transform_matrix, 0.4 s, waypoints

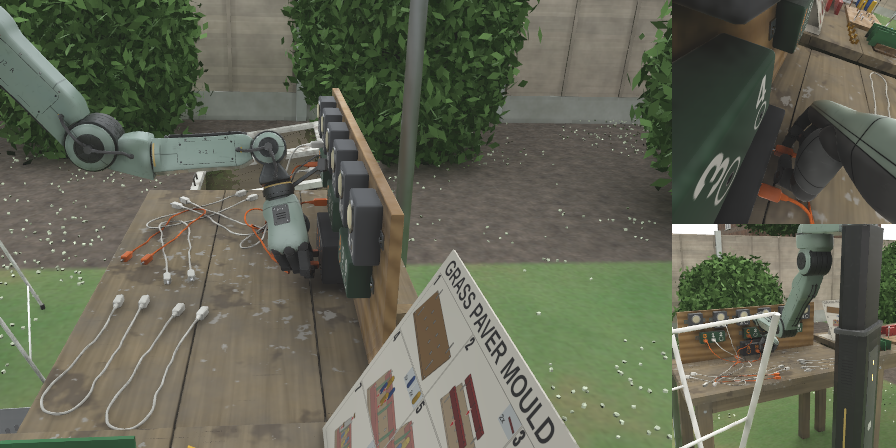R 606 -435 26, 39 -1 -92, -59 -77 -24, 1, tips 20 42 128, 24 69 131, 8 54 75, -14 52 67. Base. Camera -85 -1376 613, 58 72 -38, 79 -62 3
matrix: 0.708 -0.591 0.385 0.606 -0.639 -0.769 -0.006 -0.435 0.300 -0.242 -0.923 0.026; gripper: 0.001; thumb: 0.020 0.042 0.128; index: 0.024 0.069 0.131; middle: 0.008 0.054 0.075; ring: -0.014 0.052 0.067
base: 0.000 0.000 0.000

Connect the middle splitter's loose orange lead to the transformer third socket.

matrix: 0.702 -0.621 0.348 0.614 -0.662 -0.749 0.000 -0.436 0.261 -0.230 -0.937 0.028; thumb: 0.026 0.066 0.113; index: 0.030 0.043 0.114; middle: 0.008 0.054 0.074; ring: -0.014 0.053 0.067
